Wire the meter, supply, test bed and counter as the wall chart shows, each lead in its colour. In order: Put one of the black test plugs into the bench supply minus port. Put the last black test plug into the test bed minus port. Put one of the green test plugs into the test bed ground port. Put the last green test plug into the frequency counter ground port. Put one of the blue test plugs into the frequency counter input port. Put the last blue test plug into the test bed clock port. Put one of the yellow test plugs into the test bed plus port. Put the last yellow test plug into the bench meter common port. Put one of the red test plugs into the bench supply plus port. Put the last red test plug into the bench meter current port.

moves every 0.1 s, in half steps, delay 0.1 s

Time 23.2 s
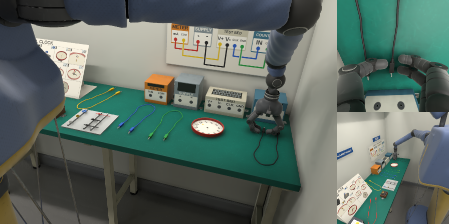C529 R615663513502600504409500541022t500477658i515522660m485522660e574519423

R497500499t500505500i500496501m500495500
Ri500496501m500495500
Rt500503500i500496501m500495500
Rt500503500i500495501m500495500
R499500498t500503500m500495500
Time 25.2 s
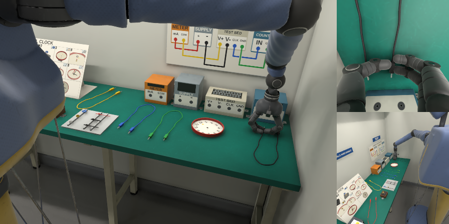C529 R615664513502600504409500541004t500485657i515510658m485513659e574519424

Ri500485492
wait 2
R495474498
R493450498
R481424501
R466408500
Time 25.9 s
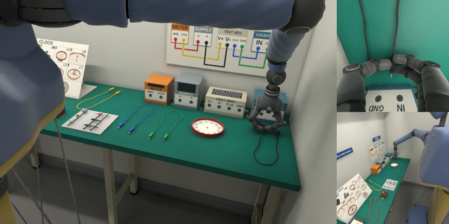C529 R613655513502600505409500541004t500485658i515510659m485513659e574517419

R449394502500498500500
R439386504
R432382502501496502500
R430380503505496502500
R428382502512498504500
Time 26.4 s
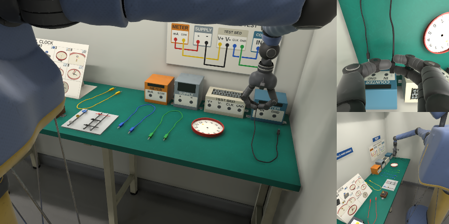C529 R598626514503600507408499538004t500485658i515510659m485513659e575512404

R426386503519498505500
R419388506523496508500
R414396510523496510500
R403406516523496510500
R394418519521496509500
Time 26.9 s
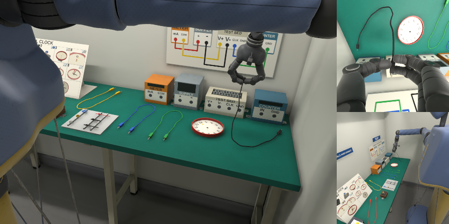C529 R577599516497596527407488535004t500485658i515510659m485513659e574513386

R385432525514496509500
R379446531511496511500
R372466536506496510500
R372488536501496508500
R375516537494494507500
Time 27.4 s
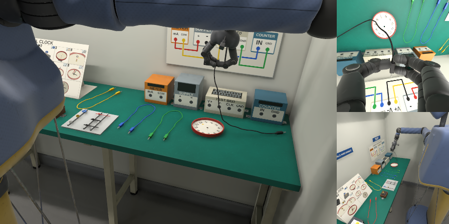C529 R547588525491593535407479531004t500485658i515510659m485513659e574511390

R383544534486496503500
R408578527479496495500
R432604518475496490500
R458622508472496487500
R475626503473498485500
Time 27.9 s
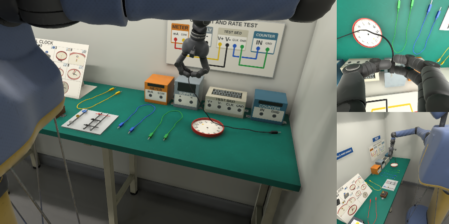C529 R526610531494599516405490531004t500485658i515510659m485513659e574511421

R489626498480498486500
R493624498486496491500
R499614503
R503604514499498496500e485480566
R509580529e483456568
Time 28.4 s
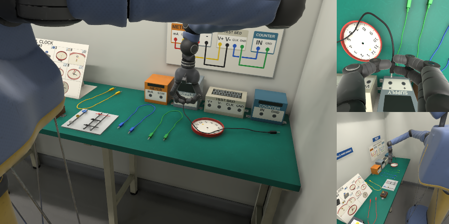C529 R525640532501600503404500529004t500485658i515510659m485513659e571519438

R514564542
R512548538
R509530524
R505512513
hold
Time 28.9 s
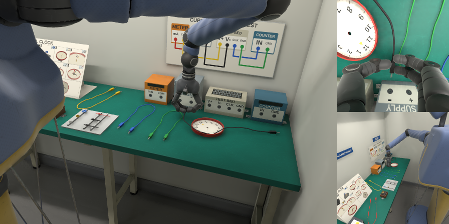C529 R528654541502600504404500529004t500485658i515510659m485513659e567515452

hold
R497496497500500500500
R497498499
hold
hold
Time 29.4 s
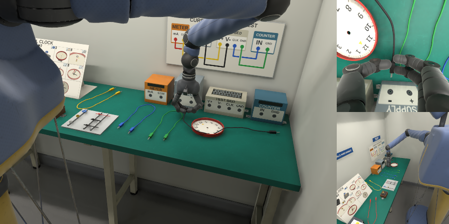C529 R528654541501600504404500529004t500485658i515510659m485513659e567516452

hold
R505492524
R512490549500498500500
R513492555
R511496545e485498538
R508496533
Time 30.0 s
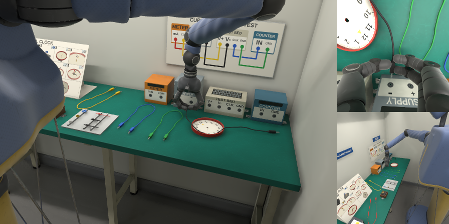C529 R530654548501600503404500528004t500485658i515510659m485513659e565516457

R506494526
R505498519
R505498518
R502498512
hold
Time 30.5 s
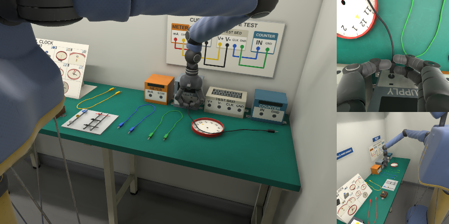C529 R532654555501600503404500528004t500485658i515510659m485513659e563515463

Rt500520487i500484491m500483491
hold
R498496505
R501496513
R503494518
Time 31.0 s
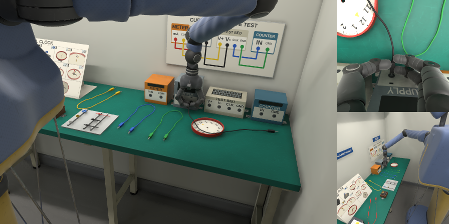C529 R532654556501600504404500528003t500485658i515510659m485513659e562516463

R503494520
R506494526
R507494529
R506496526
R506496526
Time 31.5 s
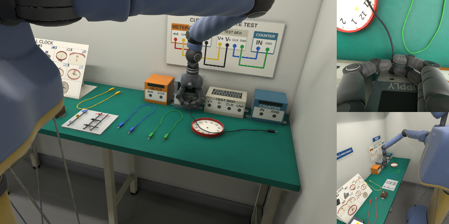C529 R533654558501600503404500528003t500485658i515510659m485513660e561516466

R505496524
R502496512
R498496501
R498496501
hold
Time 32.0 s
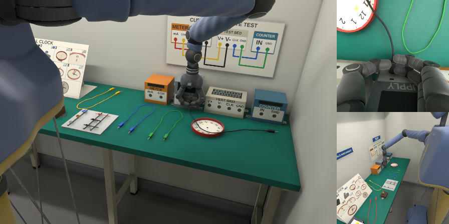C529 R533654558501600504404500528003t500485658i515509659m485513660e562516465

R497496503
hold
hold
R496496500
R496496495
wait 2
